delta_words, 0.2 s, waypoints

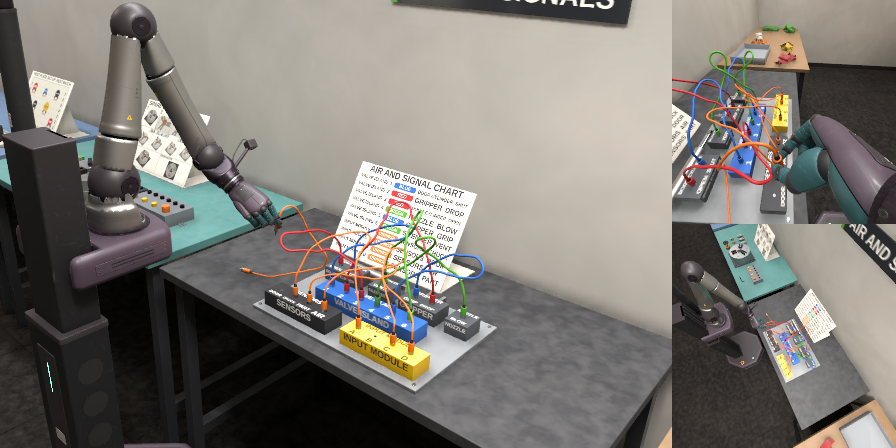R -139 670 1536, 47 83 29, 54 -1 -84, 2, tips 16 34 124, 16 58 125, 7 45 63, -10 44 56, -22 42 50. Base. Camera 1726, 1 40 92, 100 -2 0

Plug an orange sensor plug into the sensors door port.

R left 2 down 49 away 2 tipaway 4 cw 3 tipright 6 close 2t502514495i502487495m500500500r500499500l500500500 B500500500
